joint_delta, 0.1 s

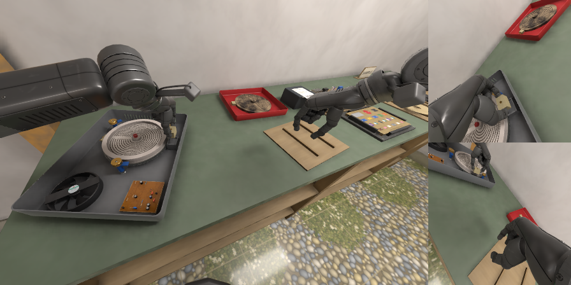R joints 114 80 -68 106 105 -80 -8, 493 -354 137, 0 0 -100, 79 61 0, 19, tips 15 23 124, 15 70 126, 6 44 74, -10 40 67, -21 39 59. L joints 121 26 -88 98 71 -78 62, 599 31 93, 0 0 -100, -98 21 0, 16, tips 15 -26 124, 15 -67 125, 6 -45 63, -10 -42 56, -22 -42 51. Torso joints 103. Base. Head -12 28. Camera 237 -19 386, 69 -18 -70, -19 -98 6

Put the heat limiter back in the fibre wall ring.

R500500500500500500500499t500500500i500500500m500499500r500501499l500500500 L482504491511479510511484t501484496i502515496m500501501r500500500l501500500 B500500500
